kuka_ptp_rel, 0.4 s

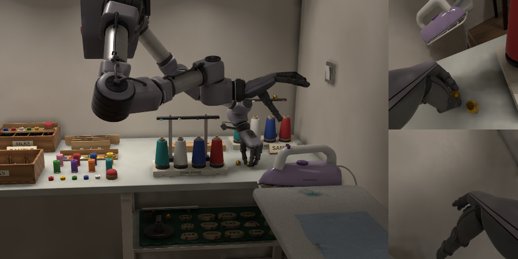R joints -15 57 134 154 44 -111, 506 -353 419, 80 -19 -57, 58 4 81, 96, tips 15 -12 123, 26 105 124, 5 106 125, -16 106 122, -40 102 103. L joints 32 10 38 49 -61 -86, 537 277 17, 0 0 -100, -49 87 0, 17, tips 15 -28 125, 22 -60 126, 5 -62 126, -11 -40 66, -27 -38 59. Torso joints 714. Base. Camera 85 -1674 704, 11 96 -26, 99 -11 1

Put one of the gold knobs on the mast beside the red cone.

L: PTP_REL {A1 -0.71, A2 0.05, A3 1.70, A4 -0.30, A5 -0.63, A6 0.89}
L: GRIP(0.6)
L: SET_thumb({thumb_x 0.7, thumb_y -14.0, thumb_z -3.5})
L: SET_index({index_x 0.6, index_y 2.6, index_z -1.5})
L: SET_middle({middle_x 0.0, middle_y 8.4, middle_z -2.7})
L: SET_ring({ring_x 0.0, ring_y 0.0, ring_z -3.1})
L: SET_little({little_x 0.3, little_y -0.1, little_z -3.1})
